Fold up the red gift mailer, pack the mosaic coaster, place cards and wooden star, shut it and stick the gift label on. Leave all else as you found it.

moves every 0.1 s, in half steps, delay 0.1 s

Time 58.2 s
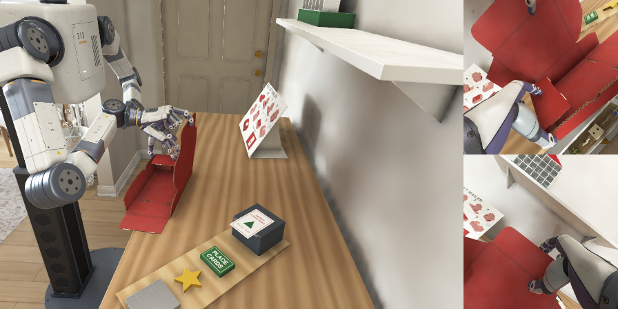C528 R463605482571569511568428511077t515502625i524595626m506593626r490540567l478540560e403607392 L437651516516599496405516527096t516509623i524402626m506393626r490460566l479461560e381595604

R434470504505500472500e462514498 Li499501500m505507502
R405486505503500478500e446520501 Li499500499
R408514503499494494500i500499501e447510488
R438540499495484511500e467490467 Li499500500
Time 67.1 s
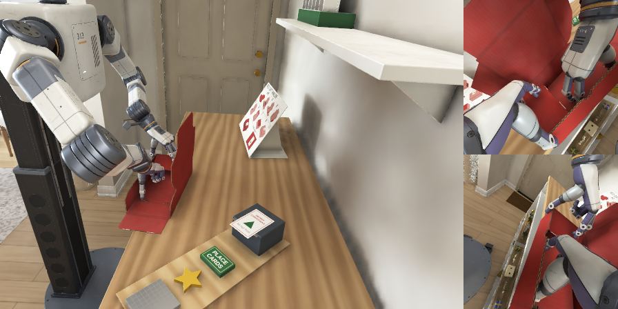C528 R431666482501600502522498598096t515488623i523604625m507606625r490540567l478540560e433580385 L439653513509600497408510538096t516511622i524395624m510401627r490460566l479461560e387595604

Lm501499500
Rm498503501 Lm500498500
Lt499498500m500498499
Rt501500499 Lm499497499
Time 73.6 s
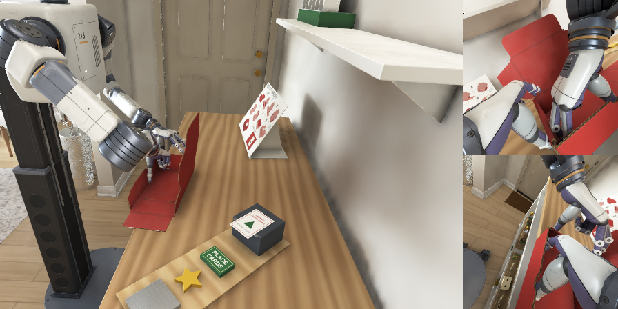C528 R432664506499600499523501597096t515487623i524609623m506604626r490540567l478540560e441585406 L447651521540585465419551530096t509511622i524395624m506394625r490460566l479461560e350596597

Ri500501499m501514495 Lt512497501
Ri501500500 Lt509496501
Rt501500500i500499500 Lt509496501
Rt501500500m500514495 Lt514497502
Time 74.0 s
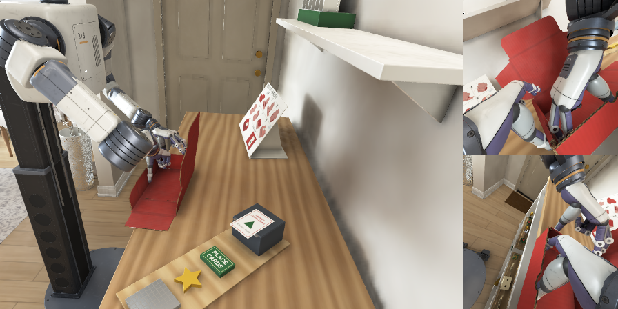C528 R432664506499600499523501597096t514488623i524606624m507605626r490540567l478540560e441585406 L447651520540585465419551530096t506512621i524395624m506394625r490460566l479461560e350596597

Lt513497502
Rm500514495 Lt513496502
R504496505503496499500i500503499 L503502502496498502500
R507498500503492499500t501500500 L506500519498502503500
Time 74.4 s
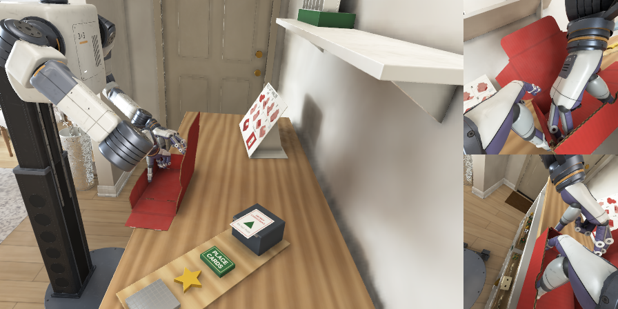C528 R432664506499600499522501597096t515488623i523602625m506606625r490540567l478540560e441585407 L447651521540585465419551530096t506512621i524395624m506394625r490460566l479461560e350596597

R512498489 L512492521499504512500
R513496475 L517484514504506522500
R513494463500502500500m500505498 L519478508510504531500t504499501
R514496459500504500500m499500500e498482464 L515476506516498537500t503499500
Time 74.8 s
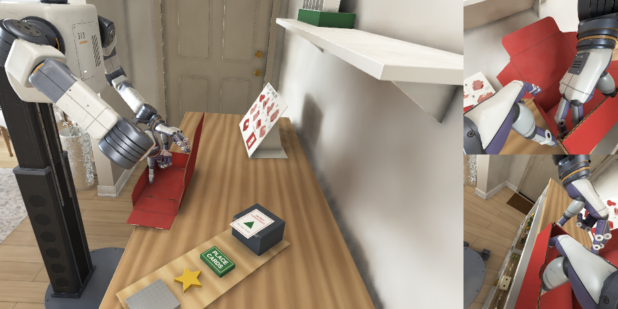C528 R433663503500600500519500598096t516488623i523604625m507618621r490540567l478540560e442583405 L449649524530589465416542534096t517509623i524395624m506394625r490460566l479461560e361590606

R512496457m500491503 L509478501518492537500t497502500
R511494459500504500500m500489504 L505480496521488534500t497503500
R508494460500504500500m500491503 L500486490522484527500t497503500
R510494461500504500500 L496492485525480520500t501502500
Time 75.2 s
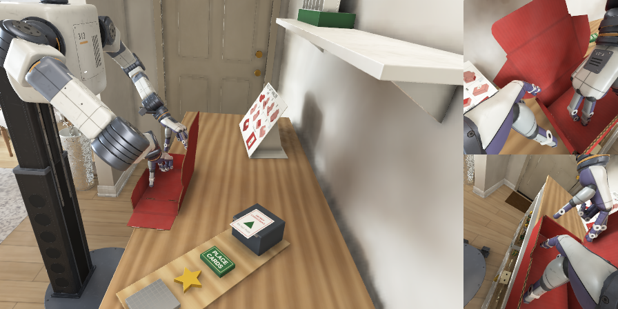C528 R436662495500600500522500597096t516488623i523604625m507609624r490540567l478540560e441580398 L450645524510597477407518532096t514511623i524395624m506394625r490460566l479461560e382582614

R511496459500504500500 L494498481530478513500t501501500
R511496459500504500500 L494502481531476512500
R508496467 L495500487524480507500
L496500492
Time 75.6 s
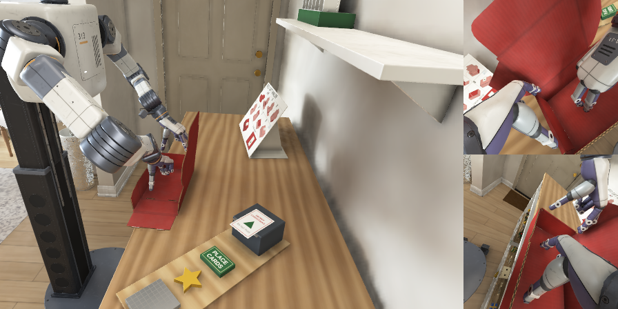C528 R438661487500600500525500597096t516488623i523604625m506607625r490540567l478540560e439577390 L448645522502600496402503519096t515512623i524395624m506394625r490460566l479461560e388592606

L498500499504496501500
hold
Rt499500500
hold
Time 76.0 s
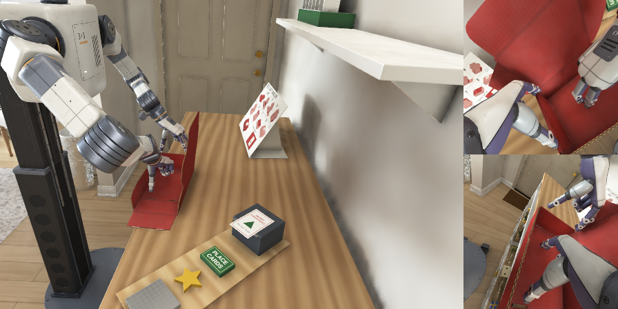C528 R438661486500600500525500597096t516488623i523604625m506607625r490540567l478540560e439576389 L448645522502600500401502516096t515512623i524395624m506394625r490460566l479461560e389595603

hold
R498500499 Le508496503
L500498500
R497500501
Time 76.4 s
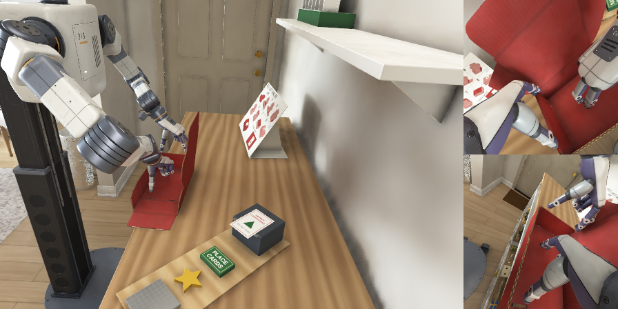C528 R438661486500600500525500597096t515488623i523604625m506607625r490540567l478540560e439576389 L448645521502600500401502516096t515512623i524395624m506394625r490460566l479461560e389595603

hold
hold
hold
R501480491 L498510503500498500500
R501460481 L498518506
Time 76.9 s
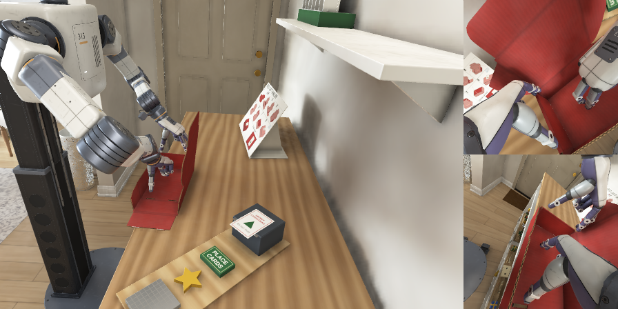C528 R438661486500600500525500597096t515488623i523604625m506607625r490540567l478540560e438576389 L448645521502600500401502516096t515512623i524395624m506394625r490460566l479461560e390595603

R503448475 L497520505500498500500
R501448474e507452476 L499518502
R501448477500498500500e507450476 L500516500
R501448477 L500518500
